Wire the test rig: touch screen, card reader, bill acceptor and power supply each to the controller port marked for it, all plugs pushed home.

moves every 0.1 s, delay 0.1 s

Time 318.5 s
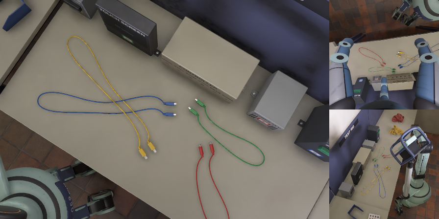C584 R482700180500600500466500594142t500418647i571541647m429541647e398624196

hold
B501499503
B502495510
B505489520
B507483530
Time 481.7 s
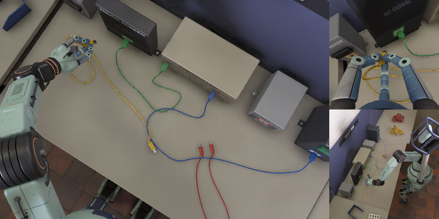C584 R430768335549554568524567429006t500487646i505503645m488509646e422671241

R472508524520483499500
R470511527521483500500
R471517529521483500500
R474522529519485499500
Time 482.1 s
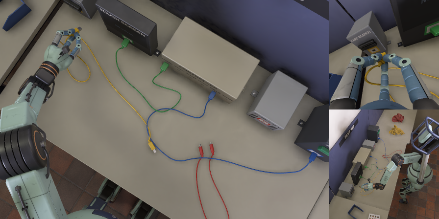C584 R416772347530531590538583459006t500487646i505503645m488509646e419684247

R486521526514489499500
R498517522509493500500t500513493i485491489m516489490
R504509514505496500500
R503503506
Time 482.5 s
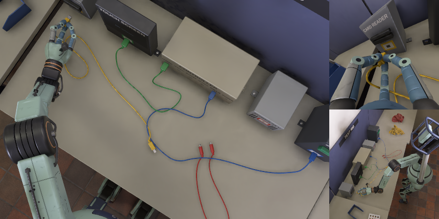C584 R410780357516515598542588480006t500487646i505503645m488509646e420700252

R502500502t500511495i488493492m513490492
R502500501501500500500t500508496i490494494m510492494
hold
Rt500509496
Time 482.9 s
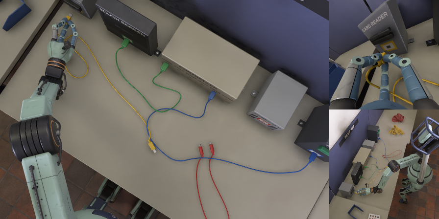C584 R411780358515513598543588481007t500486646i505503645m488509646e420701252

R500500500
hold
hold
R502504505503501499500
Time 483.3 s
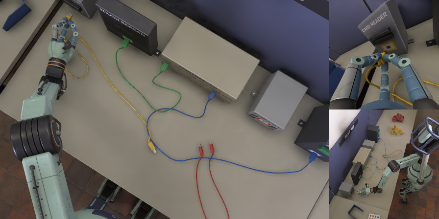C584 R411780358516513598543588481007t500486646i505502645m488509646e420701252

R505508510505501498500
R506508513504501498500
R506504512
R505502509501500500500
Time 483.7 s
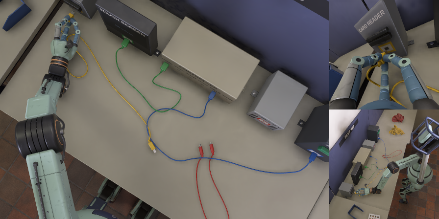C584 R413783363517508598544588485007t500486646i505502645m488509646e421709254

R504500506
R503500504501500499500
R502501502
R502501501500499498500
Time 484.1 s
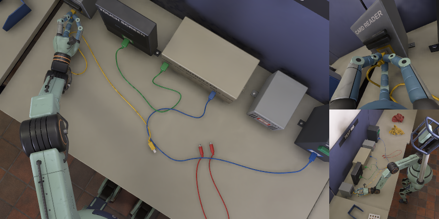C584 R414783365517506598545588486007t500486646i505502645m488509646e422711254

R502500500499498497500
R501500501501499500500
R499501502502499504500
R500501502
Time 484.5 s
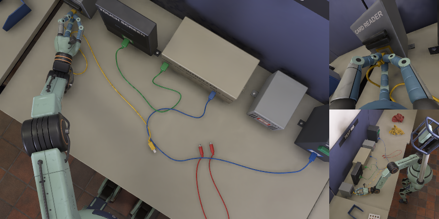C584 R415783365516506599546588488006t500486646i504502645m488509646e423711254

R501500502500500500500t500510495i489494493m512491493
Rt500512494i488493491m514490492
R501500502500500499500t500513493i486493490m515489491
Rt500514493i486492490m516489490
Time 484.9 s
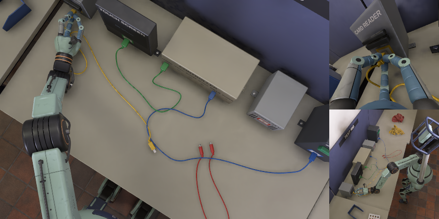C584 R415783365515506599545588488006t500486646i504502645m488509646e423711254

hold
Rt500516492i484491488m519487488
R500500502501501500500t500518490i481489485m521486486
R500501503502501500500m522486485
R501501503503501501500t500518490i480489484
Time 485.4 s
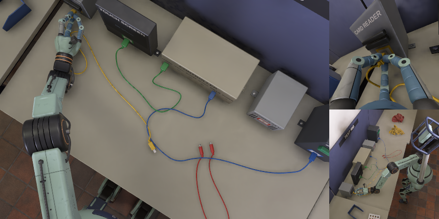C584 R415783366516505599545588488005t500487646i503502645m488509646e423712254

R501501504503501503500
R501501504501500503500
R501500504499499501500
R501500505499499497500
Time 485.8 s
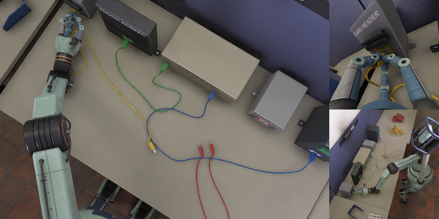C584 R415783366516504599542590490004t500487646i503502644m489509645e423713254

R501501505499499494500
R501501505500500497500
R501501505501500502500
hold
